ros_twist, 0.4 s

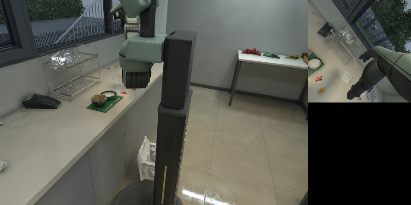R 442 -611 1347, -6 -24 -97, 100 6 -7, 115, tips 19 -13 147, 31 125 149, 8 126 150, -14 48 80. Base. Camera -224 814 1534, 22 -86 -47, -96 -27 4

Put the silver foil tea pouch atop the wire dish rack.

twist: {linear: {x: -0.164, y: -0.099, z: -0.001}, angular: {x: -0.16, y: 0.19, z: 0.14}}
gripper: {position: 0.115}
thumb: {thumb_x: 0.000, thumb_y: 0.000, thumb_z: 0.000}
index: {index_x: 0.000, index_y: 0.000, index_z: 0.000}
middle: {middle_x: 0.000, middle_y: 0.000, middle_z: 0.000}
ring: {ring_x: 0.000, ring_y: 0.000, ring_z: 0.000}
cmd_vel: {linear: {x: 0.000, y: 0.000}, angular: {z: 0.000}}
